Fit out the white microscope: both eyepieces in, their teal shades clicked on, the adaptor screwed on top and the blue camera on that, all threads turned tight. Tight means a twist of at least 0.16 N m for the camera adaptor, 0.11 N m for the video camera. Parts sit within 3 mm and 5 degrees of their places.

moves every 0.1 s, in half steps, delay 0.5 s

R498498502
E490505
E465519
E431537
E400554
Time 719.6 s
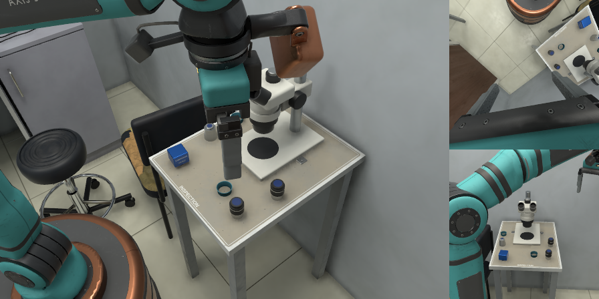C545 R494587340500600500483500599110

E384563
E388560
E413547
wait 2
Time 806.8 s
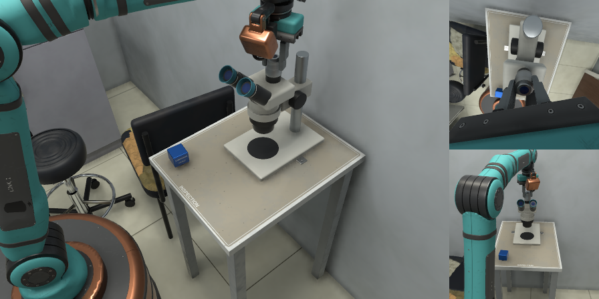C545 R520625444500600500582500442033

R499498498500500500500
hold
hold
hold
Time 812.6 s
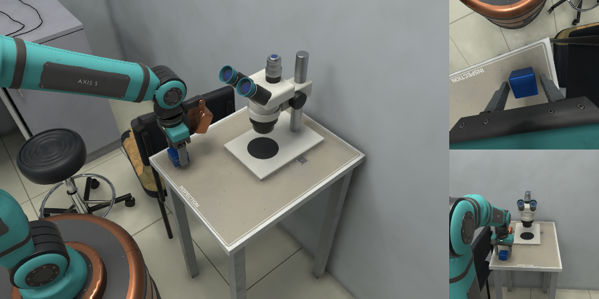C545 R455688433500600500448500586064

hold
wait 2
R499490497
R499480497500496500500
R500450496501484498500
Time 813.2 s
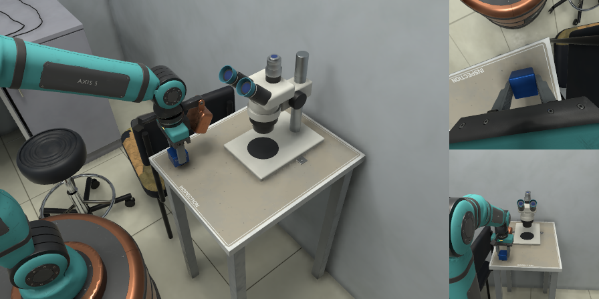C545 R455688433500600500448500586045

R501420494502468497500
R503388488504444493500
R507368483504424491500
R513356477502410488500
R520352477500404489500
R529352478499404488500
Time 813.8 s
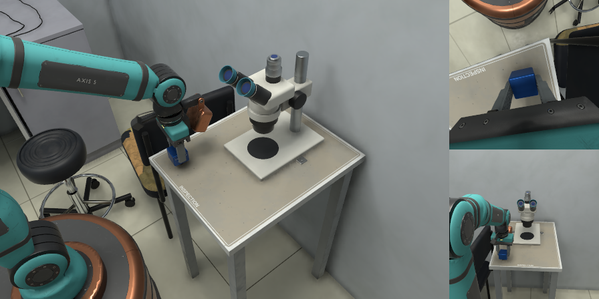C545 R455685432500600500445501584045

R536354482497404488500
R546358485495404489500
R553360490493404489500
R564364496491406491500
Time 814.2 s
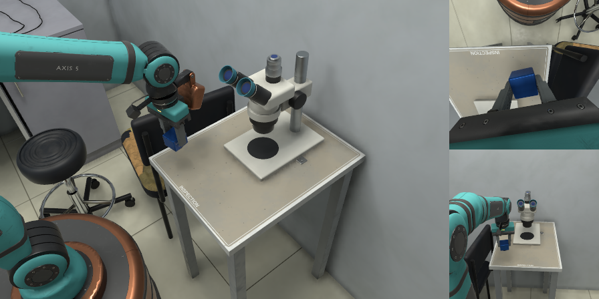C545 R456668430504600502421502561045

R572370502490406490500
R583378510489406492500
R591384515489406493500
R602394521489406495500
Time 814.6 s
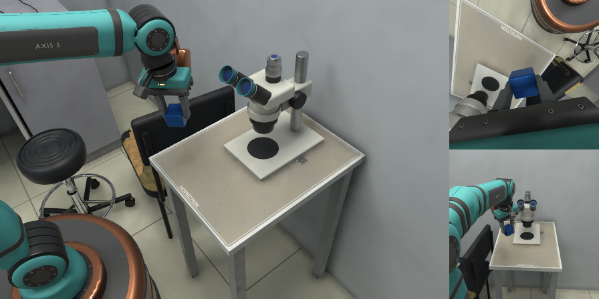C545 R461645427509599505401508513045

R608406529488408497500
R616420537487408497500
R621434543487408499500
R626450549488406501500
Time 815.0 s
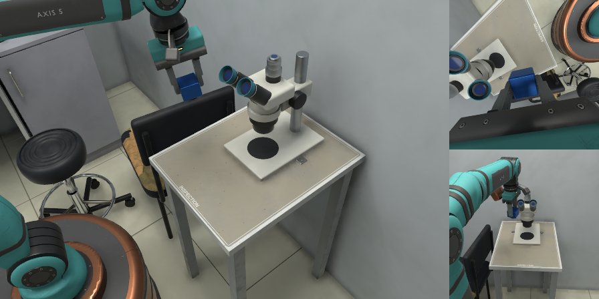C545 R474622427511599506411513456045

R627466551489408504500
R619490552488412507500
R606510547490420509500
R578530537491436509500
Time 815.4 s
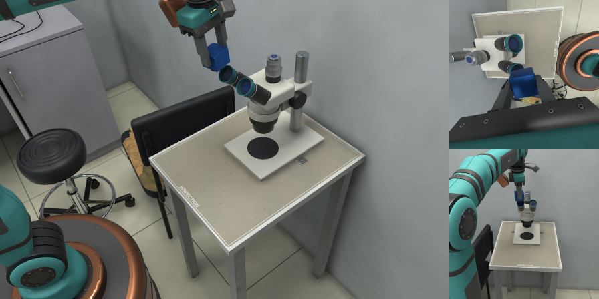C545 R491607432510599505445509417045

R549540524494456508500
R523536511498474506500
R508524503
R502512498
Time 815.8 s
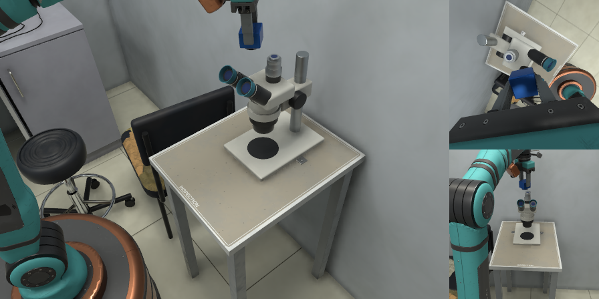C545 R509602439506600503485504401045

R498504498
hold
hold
hold
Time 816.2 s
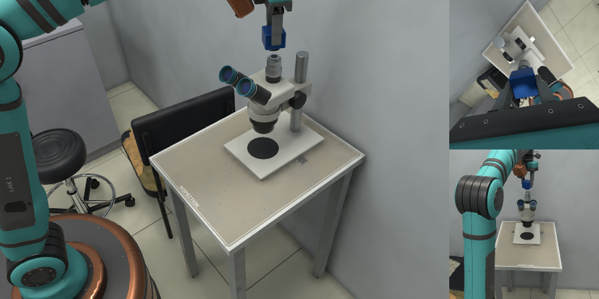C545 R520608445501600500516500401045

R498500498
R499504496
R499508496
R499510496
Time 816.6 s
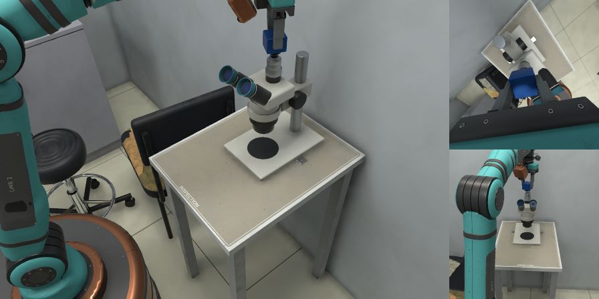C545 R520610445500600500517500401045

R499510496
R498508498
R498508498
R498506498
R498506498
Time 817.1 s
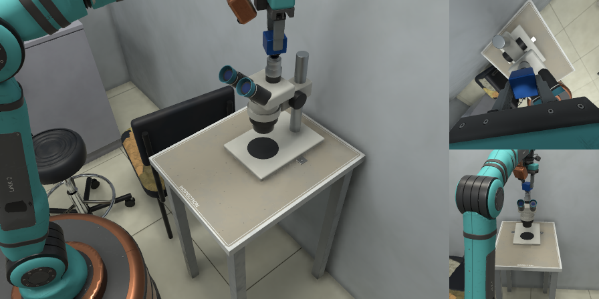C545 R520611444500600500517500401045

R498504498
R498502498
R498500498
hold
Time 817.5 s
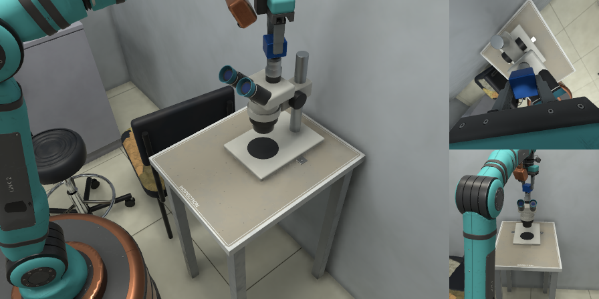C545 R520613444500600500517500401045

hold
R498500498500546500500
R498500498500592500500
R498500498500632500500
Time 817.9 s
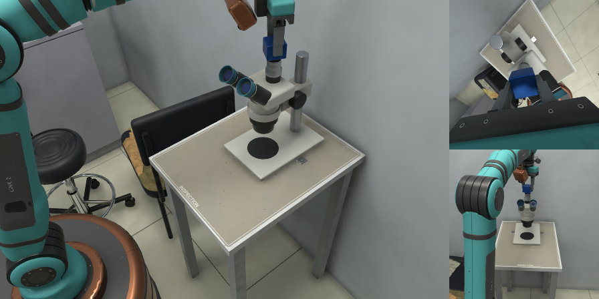C545 R520614444500600500517500401045

R498500498500648500500
R498500498500652500500
R498500496500652500500
R498500497500652500500
R497500497500652500500
R498500496500654500500
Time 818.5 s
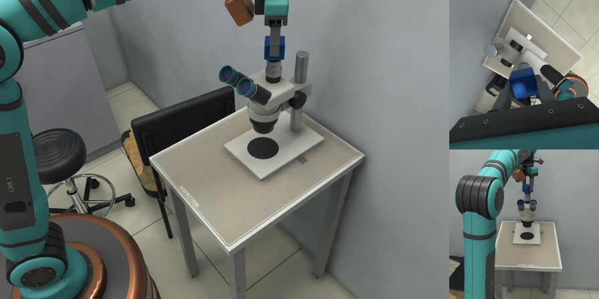C545 R520614444500600500471500404045

R497500497500654500500
R496500497500654500500
R498500498500652500500
R497500497500652500500
